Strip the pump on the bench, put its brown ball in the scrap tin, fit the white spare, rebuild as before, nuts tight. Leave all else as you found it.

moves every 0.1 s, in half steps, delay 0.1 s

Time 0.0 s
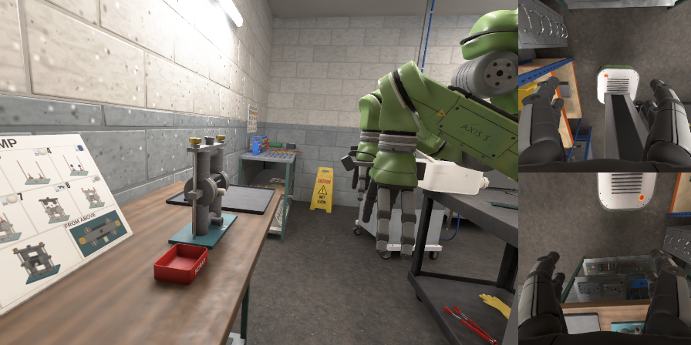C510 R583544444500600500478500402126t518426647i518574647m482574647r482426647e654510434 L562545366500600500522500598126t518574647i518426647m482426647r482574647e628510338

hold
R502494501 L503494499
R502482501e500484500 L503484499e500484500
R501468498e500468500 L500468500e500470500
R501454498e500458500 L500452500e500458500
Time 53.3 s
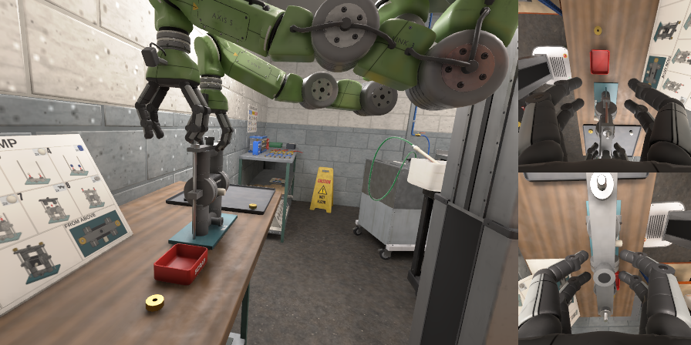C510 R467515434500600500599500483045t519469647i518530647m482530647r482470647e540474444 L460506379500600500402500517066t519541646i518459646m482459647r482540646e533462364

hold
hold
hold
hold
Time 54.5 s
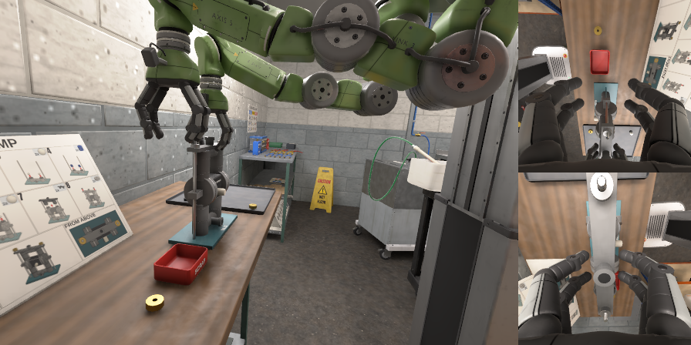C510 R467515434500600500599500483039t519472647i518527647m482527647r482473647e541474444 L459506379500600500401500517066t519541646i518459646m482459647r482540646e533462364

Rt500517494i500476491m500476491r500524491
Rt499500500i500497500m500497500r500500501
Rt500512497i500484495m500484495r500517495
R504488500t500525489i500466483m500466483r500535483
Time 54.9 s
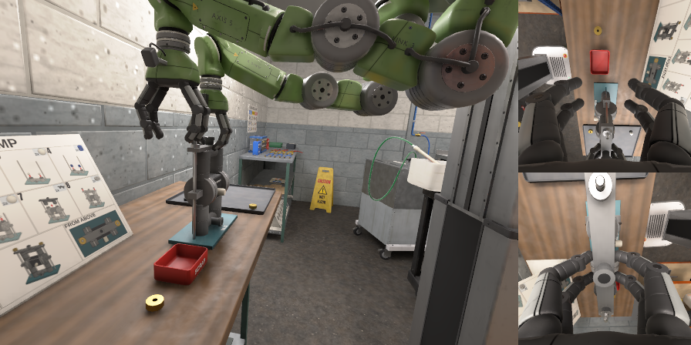C510 R467515434500600500598500482027t518478646i518520646m482521646r482478646e541474444 L459506379500600500401500517066t519541646i518459646m482459647r482540646e533462364

R504478500t500536480i500454469m500453469r500548468
R502470501t500533481i500456471m500456471r500545470
R502466501t500531483i500458474m500458474r500543473
R499456502t500529485i500460476m500459476r500541476
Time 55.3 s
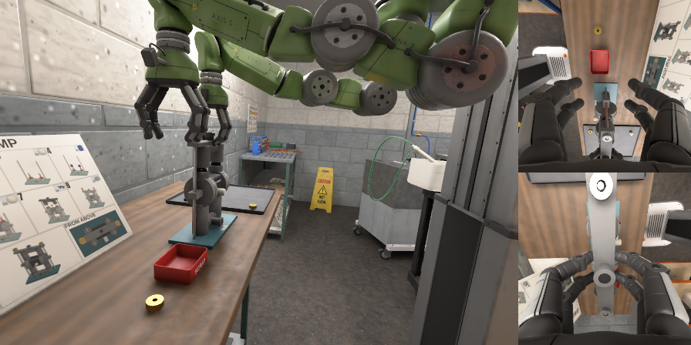C510 R467512434500600500598500482023t519480645i518519645m482519645r482480645e541472444 L459506379500600500401500517066t519541646i518459646m482459647r482540646e533462364

R492446503t500528486r500540476
R468458512m500460476e467448505 Le496502500
R447476525e450454508
R455492552e460474521
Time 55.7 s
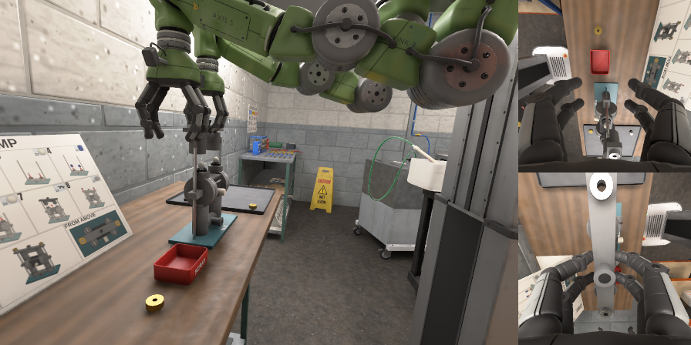C510 R462503435500600500598500482023t519480645i518519645m482519645r482480645e537464444 L460506379500600500401500517066t519541646i518459646m482459647r482540646e533462364

R477498575e478494534 L502500501
R503498597e500502544
R520498607e513502550 Le496500500
R525498610e515500550 Le495502502
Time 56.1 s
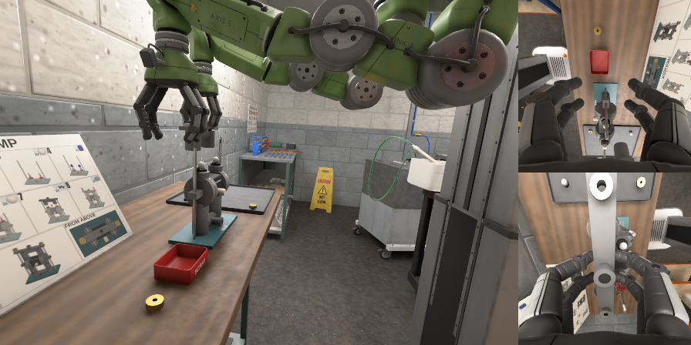C510 R458503455500600500598500482023t519480645i518519645m482519645r482480645e534461453 L459506379500600500401500517066t519541646i518459646m482459647r482540646e533463364

R525500610e511500549 L507498503e493504501
R523504606 L505500518
R522510604 L504500535
R524522598 L506500551
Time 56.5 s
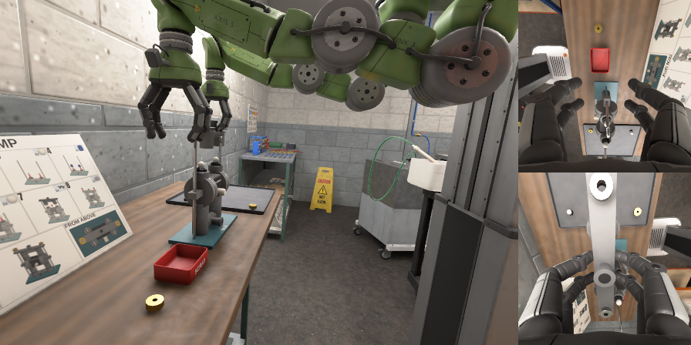C510 R463504474500600499598500482023t519480645i518519645m482519645r482480645e536461460 L460506382500600500401500517066t519541646i518459646m482459647r482540646e533463364

R531534593 L509500563
R537548584 L512500571
R540558577 L514498572
R543566572 L515500570
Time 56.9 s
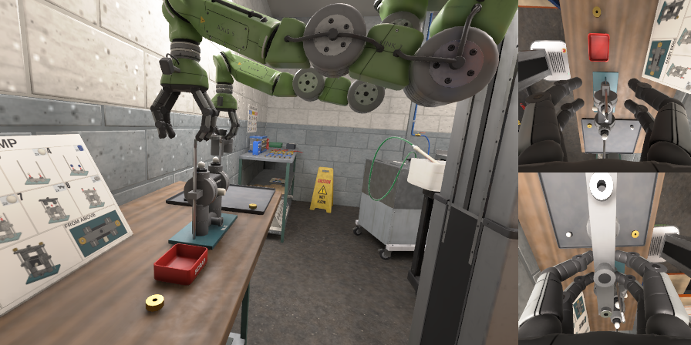C510 R468513493500600499598500482023t519480645i518519645m482519645r482480645e540465469 L461506395500600499401500517066t519541646i518459646m482459647r482540646e533463370

R542570569 L512500567
R540572568 L510502566e489496535
R540572568e519534526 L509502568e492494533
R537576560e518530523 L512502567
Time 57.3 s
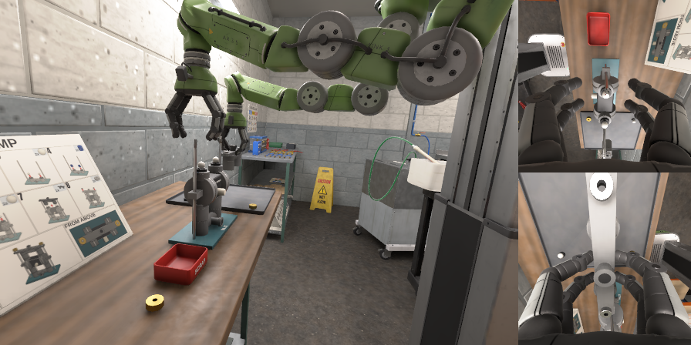C510 R477529508500600499598500482023t519480645i518519645m482519645r482480645e545475474 L463507410500600499401500517066t519541646i518459646m482459647r482540646e531463377

R533580550 L511504564
R524586535 L513514560500500500500
R515586524 L510520557497500501500
R510582511 L510532551495500502500
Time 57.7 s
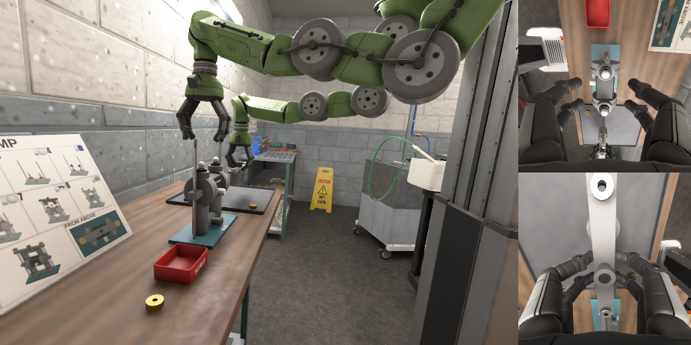C510 R482547519501600499598499482023t519480645i518519645m482519645r482480645e548482479 L465509424500600499401501517066t519541646i518459646m482459647r482540646e530463384

R505570502 L508536545495500502500
R502546496 L509536535495500502500
R501526494 L508532526497502503500
R502508495 L508518512
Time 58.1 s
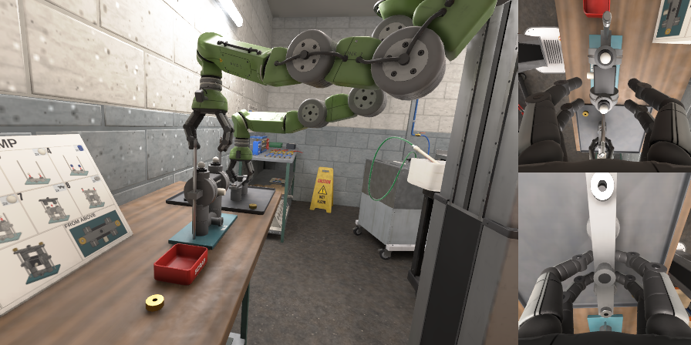C510 R483560520501600499598499482023t519480645i518519645m482519645r482480645e548487480 L466517433500600494401501517066t519541646i518459646m482459647r482540646e529465391

L505504502499500502500
R503496497
hold
hold
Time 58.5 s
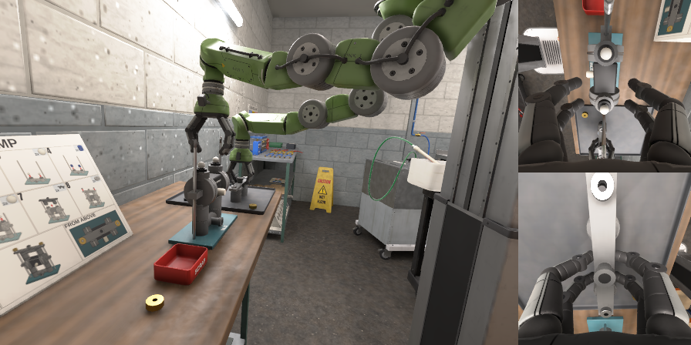C510 R483561520500600500598500482023t519480645i518519645m482519645r482480645e549488479 L467518434499600493401500517066t519541646i518459646m482459647r482540646e529467392

hold
hold
hold
hold
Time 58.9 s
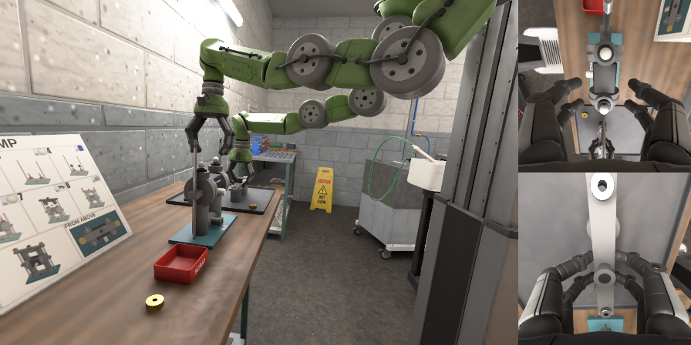C510 R483561520500600500598500482023t519480645i518519645m482519645r482480645e548488480 L467518434499600493401500517066t519541646i518459646m482459647r482540646e529467392

R502496496 L502498495
R501496494 L503498493
L503498493
L502498495
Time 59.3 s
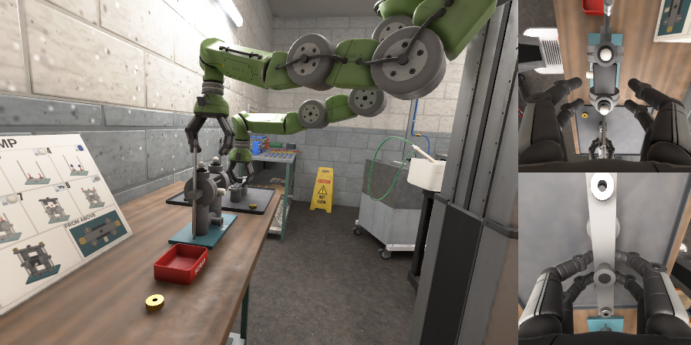C510 R483561519500600500598500482023t519480645i518519645m482519645r482480645e548488479 L467518434499600493402500517066t519541646i518459646m482459647r482540646e529467392

hold
hold
R503498497t500521491i500468484m500468484r500532484 L503514497t500499500i500501500m500501500r500499500
Rt500507497i500488496m500488496r500512496 L503532497
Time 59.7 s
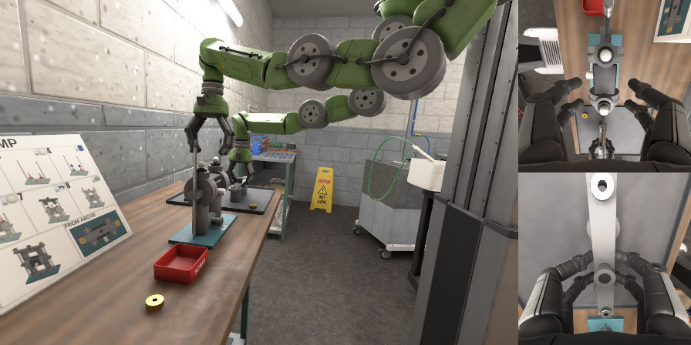C510 R483561519500600500598500482023t519480645i518519645m482519645r482480645e548488479 L467519434499600493401500517066t519541646i518459646m482460647r482540646e529467392

Rt500499500i500500501m500500501r500500501 L503548497
R503496497t500499500i500501500m500501500r500499500 L502556496
R503482497t500499500i500502500m500502500r500499500 L502562496
R503462497t500499499i500502499m500502499r500499499 L503562497e499524497
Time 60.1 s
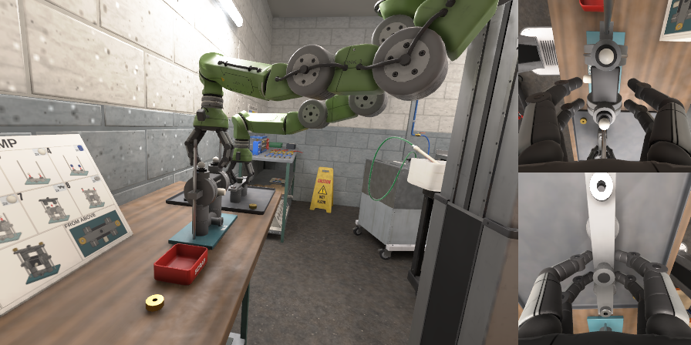C510 R483560519500600500598500482028t519477646i518522646m482522646r482477646e549488479 L467531434499600493401500517064t519540646i518460646m482460647r482540646e529474392

R502432496t500495500i500506500m500507500r500495500 L503552497502500501500
R502416490i500508500m500507500r500494500 L503538497
R504418471t500495501i500506501m500506501 L503522497
R508428449r500497501
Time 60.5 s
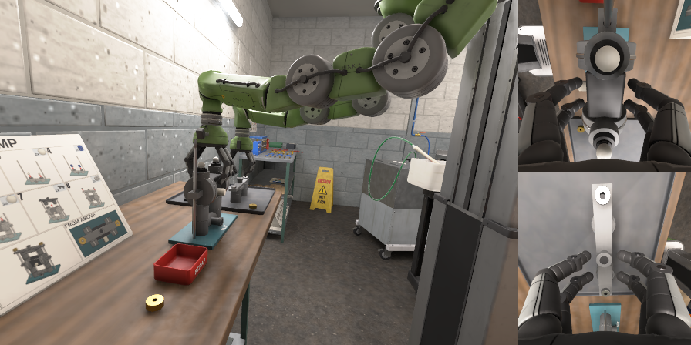C510 R483547518500600500598501482039t519473646i518527646m482527646r482473646e550484478 L467539434499600493401500517064t519540646i518460646m482460647r482540646e530476392

R511450422i500502500r500498500
R512468400i500501500m500501500
R512478389r500499500
R511480387
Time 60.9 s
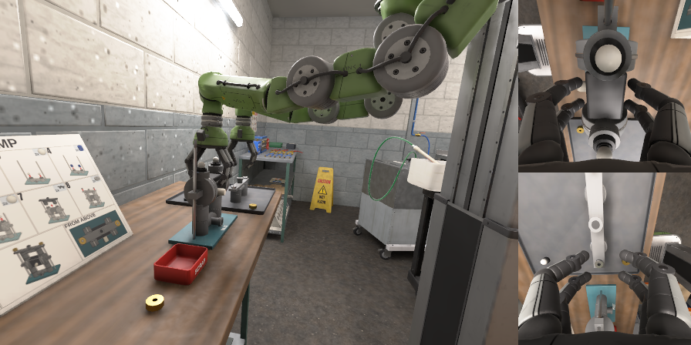C510 R485537499499600501598501482043t519471646i518530646m482530647r482470646e556484468 L467540434499600493401500517064t519540646i518460646m482460647r482540646e530477392

R511480391
R512482400
R511486422
R507492444
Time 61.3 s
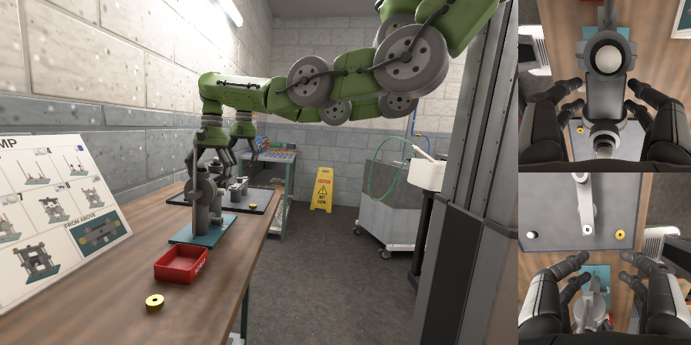C510 R486534481500600501598501482043t519471646i518530646m482530647r482470647e560485461 L467540434499600493401500517064t519540646i518460646m482460647r482540646e530477392

R505496469
hold
hold
hold
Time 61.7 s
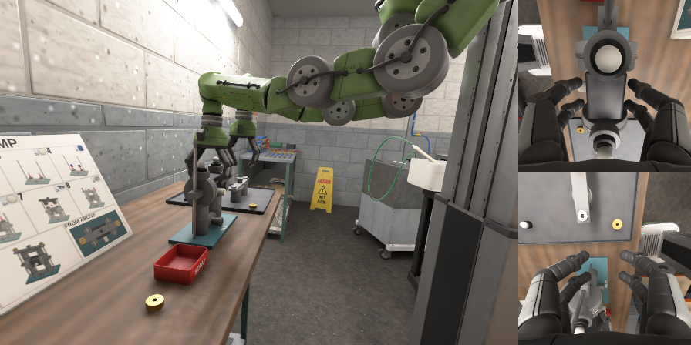C510 R487533476500600500598500482043t519471646i518530646m482530647r482470647e561485459 L467540434499600493401500517064t519540646i518460646m482460647r482540646e530477392

hold
L502498496t500497500i500503500m500503500r500497500
L499498497t500492500i500508500m500508500r500492500
Lt500495500i500504500m500504500r500496500
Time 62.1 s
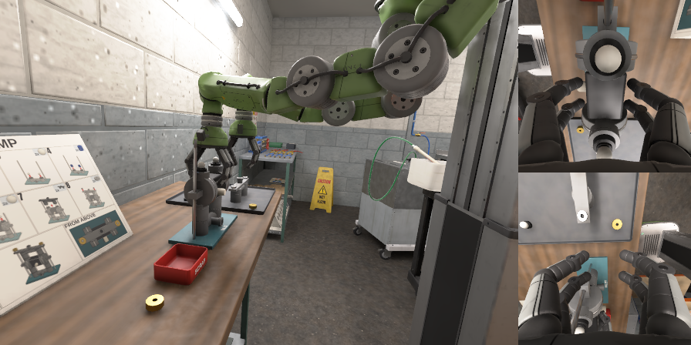C510 R487533476500600500598500482043t519471646i518530646m482530647r482470647e561485459 L467540434499600493401500517061t519539646i518461646m482462647r482538646e530477392

Lt500490499i500515498m500515498r500485498
Lt500477494i500533490m500533489r500467490
L503496497t500466487i500548478m500549477r500452478
L503488497t500464484i500551474m500551473r500449473
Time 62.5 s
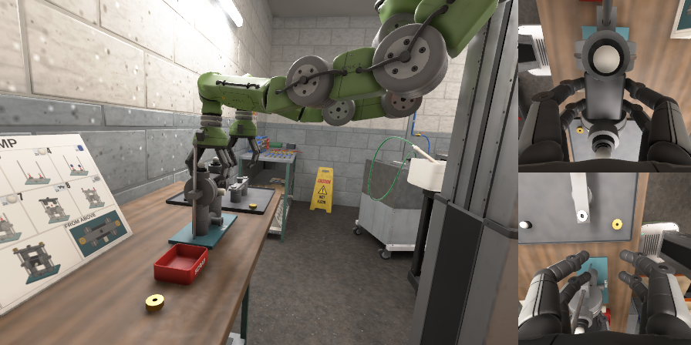C510 R487533476500600500598500482043t519471646i518530646m482530647r482470647e561485459 L467540434499600493401500517047t519532646i518468646m482468646r482532646e530477392

L501474498i500550474
L501450498m500550474
L501428498r500450474
L505410498
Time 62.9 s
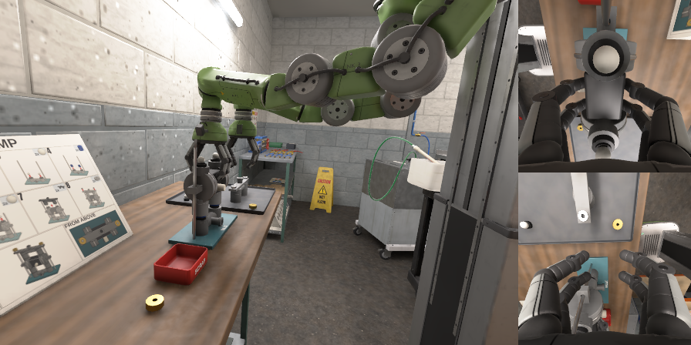C510 R486534476500600500598500482043t519471646i518530646m482530647r482470647e561485459 L466533434499600493402500517047t519531646i518468646m482468646r482531646e530474392

L504402500
L501400498
L501408498
L501408498
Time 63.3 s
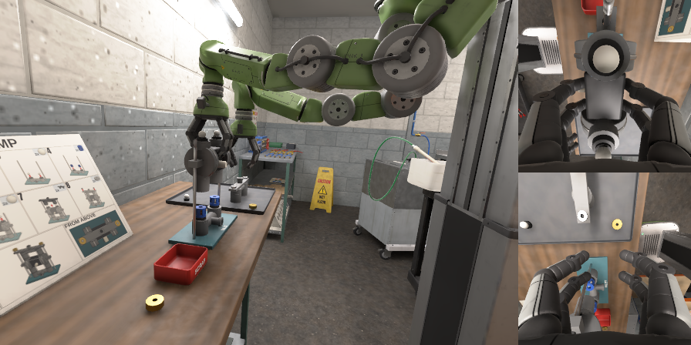C510 R487533476500600500598500482043t519471646i518530646m482530647r482470647e561485459 L466516434499600493402500517047t519531646i518468646m482468646r482531646e529465392

L503410499
L503420499
L503436497
L503460497
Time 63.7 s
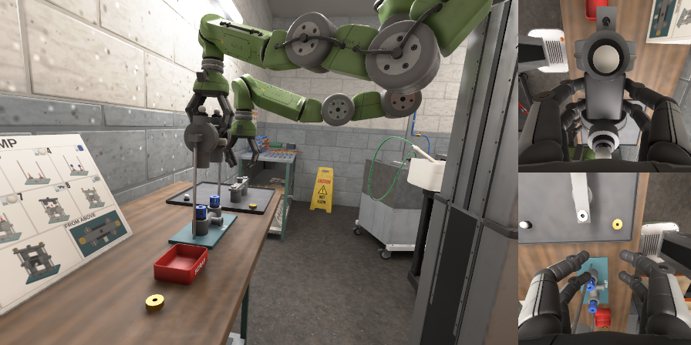C510 R487534476500600500598500482043t519471646i518530646m482530647r482470647e561485459 L466503434499600493401500517047t519531646i518468646m482468646r482531646e529458393

L503478497
hold
hold
R510502483 L487492501
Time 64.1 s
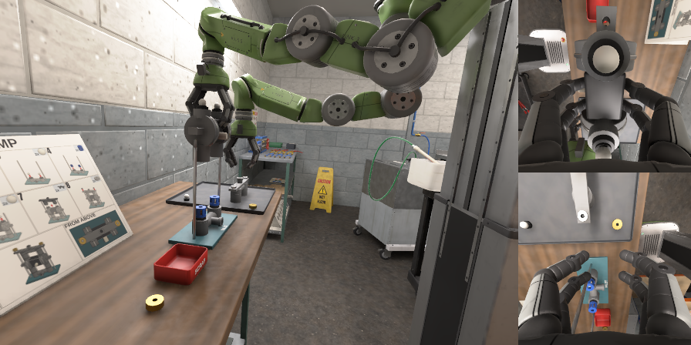C510 R487534476500600500598500482043t519471646i518530646m482530647r482470647e561485459 L466500434499600493402500517047t519531646i518468646m482468646r482531646e528455393

R520506465 L466492502
R530514443500498500500 L442490503
R532520422 L428490499
R527522405 L434492475
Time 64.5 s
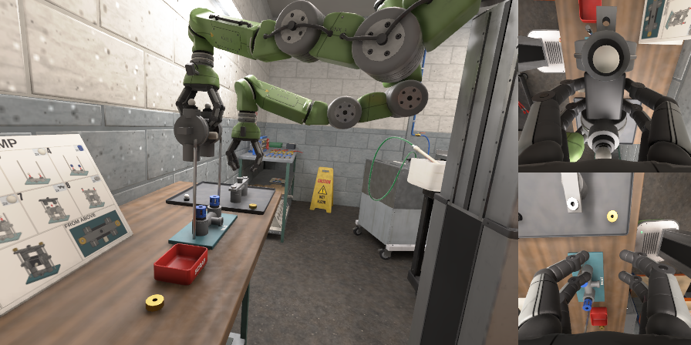C510 R491536468500600500599500483043t519471646i518530646m482530647r482470647e565487456 L457500435500600493402501517047t519531646i518468646m482468646r482531646e522452395

R518520392 L451494448
R502516387 L472498420
R488514385 L482496402
R470514395 L487498396
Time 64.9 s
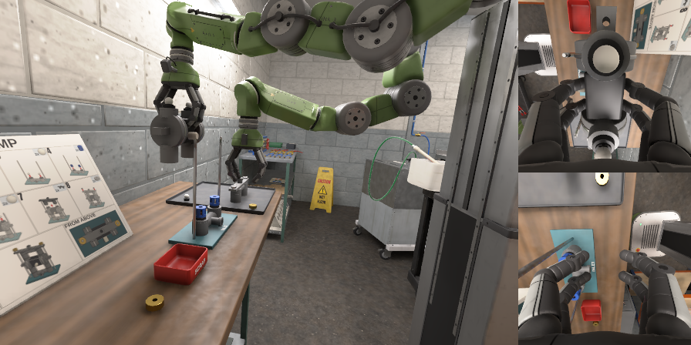C510 R492540446500600500599500483043t519471646i518530646m482530647r482470647e569491450 L447501424499600493402500517047t519531646i518468646m482468646r482531646e515449392

R453516409 L488498400
R431516430 L487500402
R415518449 L487500402
R410526466 L489502401
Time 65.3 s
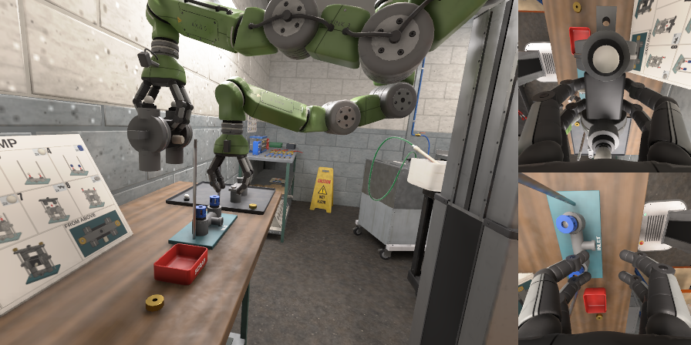C510 R478545428501600500599499483043t519471646i518530646m482530647r482470647e553490443 L443503400499600494402500517047t519531646i518468646m482468646r482531646e516455378

R418534477 L497504403
R447540487 L504506403
R476540496 L509508406
R497534503 L515512404
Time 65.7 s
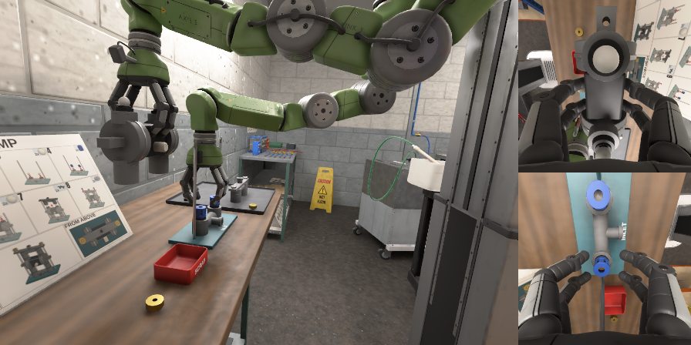C510 R466552424502600500599498483043t519471646i518530646m482530647r482470647e542487440 L442505383499600494402500517047t519531646i518468646m482468646r482531646e518457370

R502520505 L520516406
R505510504 L519518408
L518520410
L517520407
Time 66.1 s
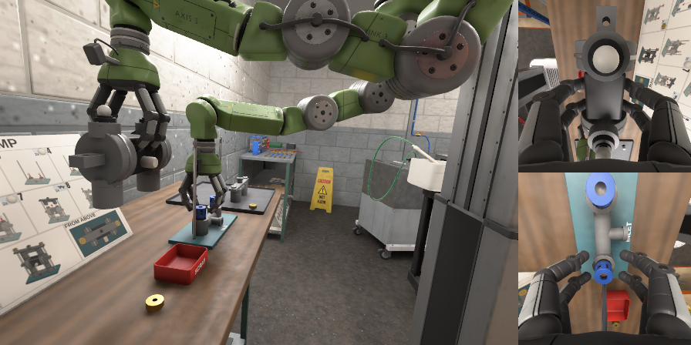C510 R465557424500600500599499483043t519471646i518530646m482530647r482470647e541489440 L445510363498600494402499517047t519531646i518468646m482468646r482531646e522463360

L519520408
L518516410
L520516417
L517510433
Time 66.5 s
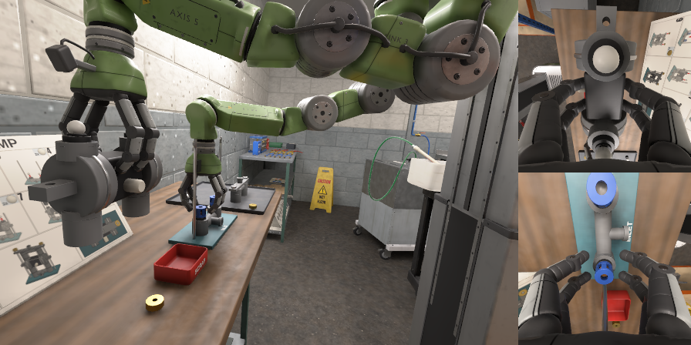C510 R465557424500600500599500483043t519471646i518530646m482530647r482470647e541489440 L448516343499600494402500517047t519531646i518468646m482468646r482531646e525467352

L513504456
L508496477
hold
hold
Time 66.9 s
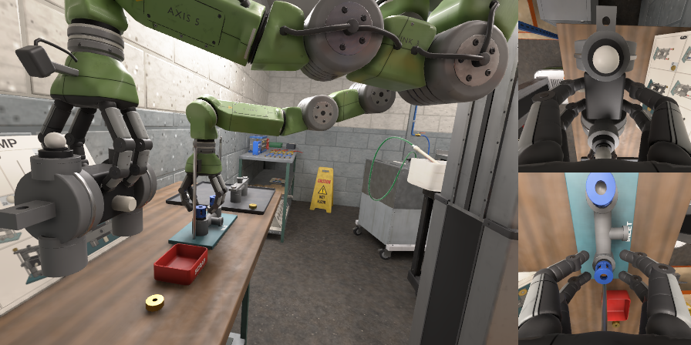C510 R465557424500600500599500483043t519471646i518530646m482530647r482470647e541489440 L449519334499600494402500517047t519531646i518468646m482468646r482531646e527469347

hold
hold
hold
R505498504 L505490504
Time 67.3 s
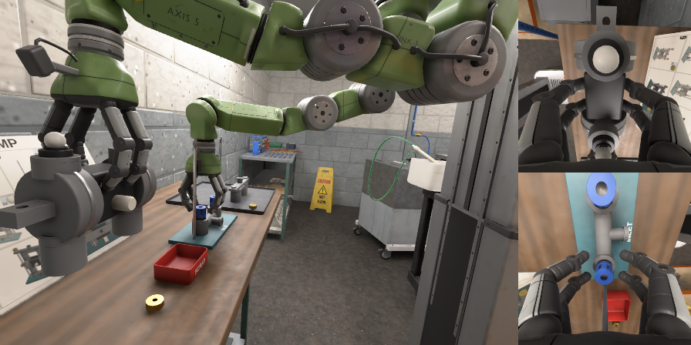C510 R465557424500600500599500483043t519471646i518530646m482530647r482470647e541489440 L449519335499600493402500517047t519531646i518468646m482468646r482531646e527469347

R506498507 L506490507
hold
hold
L505490504
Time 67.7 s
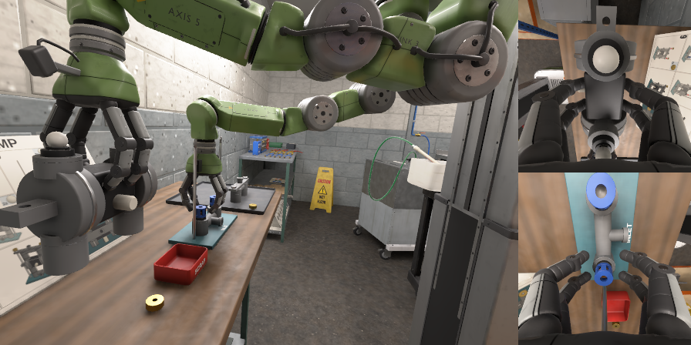C510 R465557425500600500599500483043t519471646i518530646m482530647r482470647e541489440 L449519335499600493401500517047t519531646i518468646m482468646r482531646e527469348

hold
Rm500490500r500511500
Rm500490502r500510502
Rm500490501r500510501
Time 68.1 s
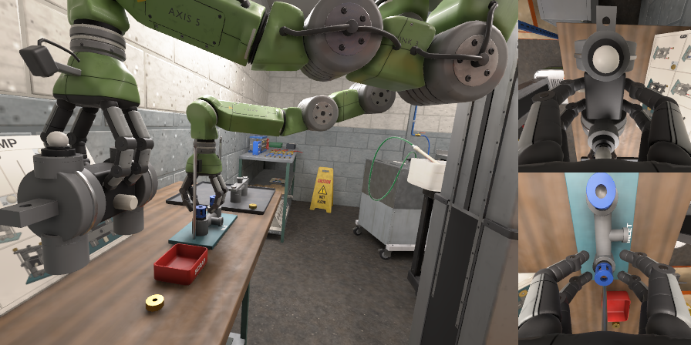C510 R465557424500600500599500483043t519471646i518530646m482526647r482475647e541489440 L449519335499600493401500517047t519531646i518468646m482468646r482531646e527469348

Rm500488500r500512500
Rm500487498r500513498
Rm500487498r500514498
Rm500485497r500515497
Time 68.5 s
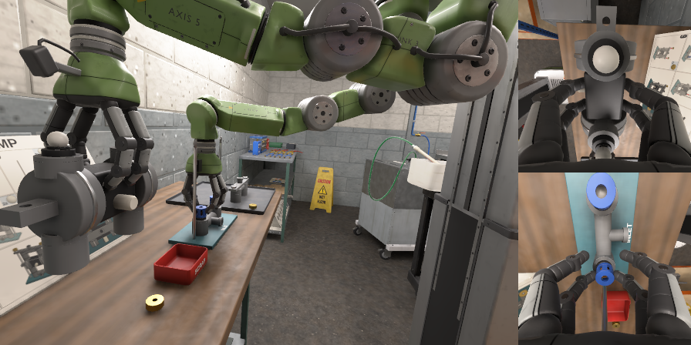C510 R465557424500600500599500483043t519471646i518530646m482520649r482480649e541489440 L449519335499600493401500517047t519531646i518468646m482468646r482531646e527469348

hold
hold
hold
R504486502
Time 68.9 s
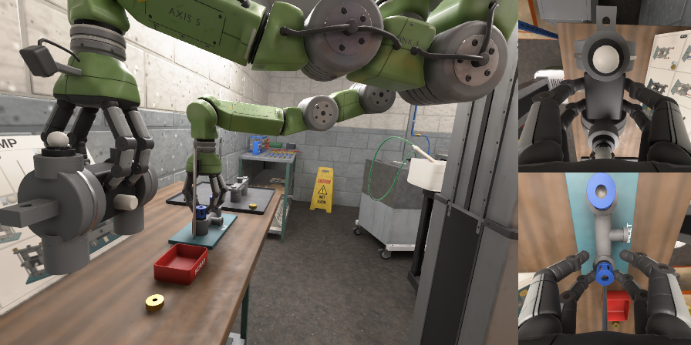C510 R465556424500600500599500483043t519471646i518530646m482519650r482481650e541489440 L449519335499600493401500517047t519531646i518468646m482468646r482531646e527469348

R505474502
R513458501
R530456502
R562468504
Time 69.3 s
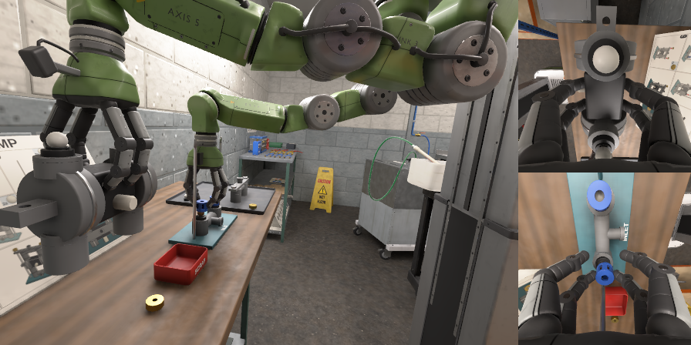C510 R466551424500600500599500483043t519471646i518530646m482519650r482481650e542488440 L449519335499600493401500517047t519531646i518468646m482468646r482531646e527469348

R594490505
R608512504
R601526504
R579550505e565526511
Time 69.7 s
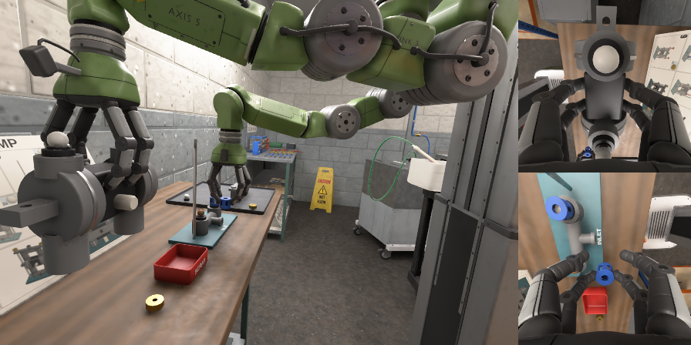C510 R484550425499600500599501483043t519471646i518530646m482519650r482481650e558494443 L450519335499600494401500517047t519531646i518468646m482468646r482531646e527469348

R553570504
R528582501
R513582501
R505560502
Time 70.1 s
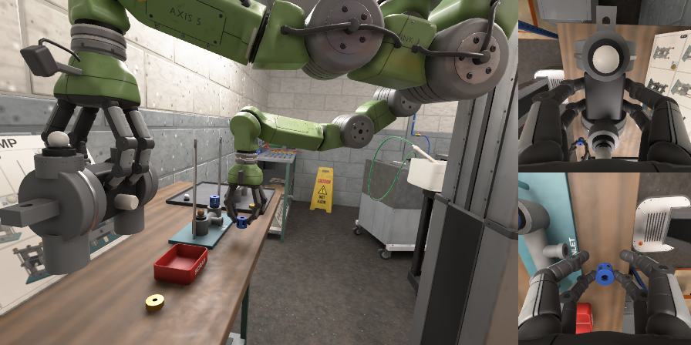C510 R493565425500600500599500483043t519471646i518530646m482519650r482481650e568500444 L449519335499600493401500517047t519531646i518468646m482468646r482531646e526469348

R505536502
R505514502
hold
hold
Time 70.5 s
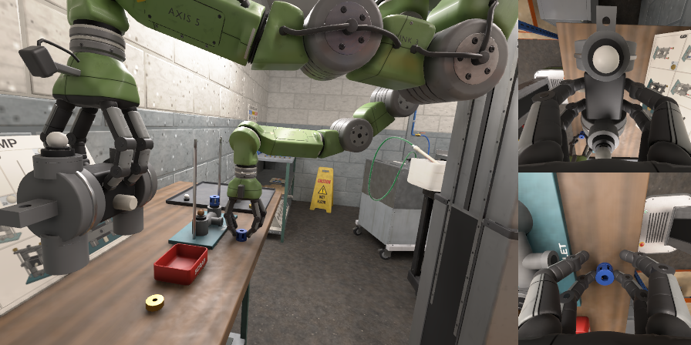C510 R494572425501600500599499483043t519471646i518530646m482519650r482481650e568503444 L449519335499600493401500517047t519531646i518468646m482468646r482531646e527469348

hold
hold
hold
R501498503
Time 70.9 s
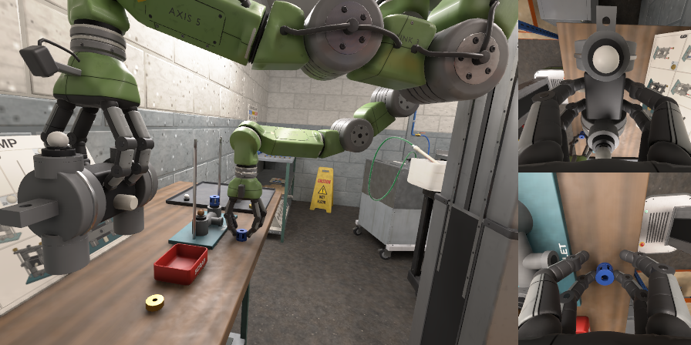C510 R494572425500600500599500483043t519471646i518530646m482519650r482481650e569503444 L449519335499600493401500517047t519531646i518468646m482468646r482531646e527469348

R501500503
hold
hold
hold
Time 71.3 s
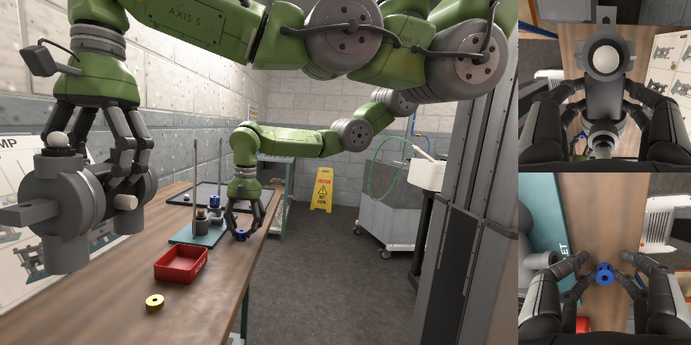C510 R493572425500600500599500483043t519471646i518530646m482519650r482481650e568503444 L449519335499600493401500517047t519531646i518468646m482468646r482531646e527469348

Rm500493498r500507498
Rm500499500r500501500
Rt500499500i500501500m500501500r500499500
Rt500498500i500502500m500501500r500498500
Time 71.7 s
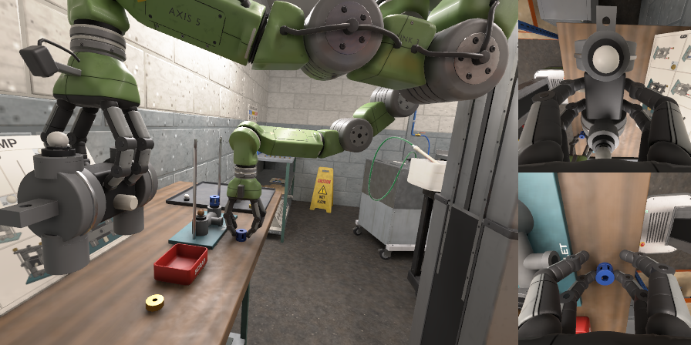C510 R493572425500600500599500483043t519471646i518530646m482520650r482480650e568503444 L449519335499600493401500517047t519531646i518468646m482468646r482531646e527469348

Rt500497500i500503500m500502499r500498499
Rt500496500i500504500m500503499r500497499
Rt500498500i500502500
R504494502t500501500i500499500m500502499r500498499
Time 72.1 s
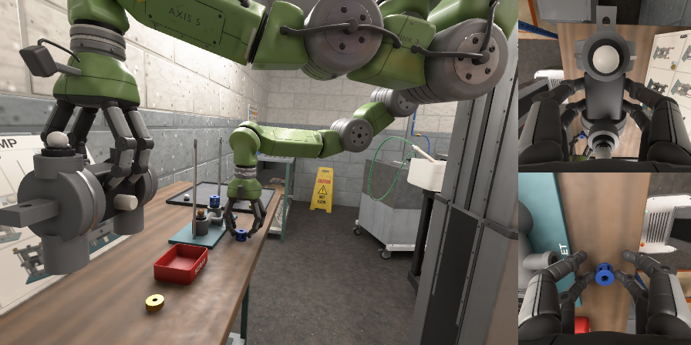C510 R493572425500600500599500483050t519467646i518533646m482523650r482477650e568503444 L449519335499600493401500517047t519531646i518468646m482468646r482531646e527469348

R504480502t500503500i500498500m500504498r500496498
R504462502t500504500i500496500m500506498r500493498
R501438503t500504500i500496500m500505498r500495498
R495420502
